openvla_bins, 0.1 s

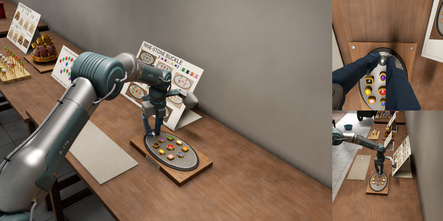R -42 88 1224, -6 83 55, 90 -20 40, 21. Base. Camera 785, 7 -84 -54

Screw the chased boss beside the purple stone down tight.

128 129 127 126 158 147 45 128 128 128
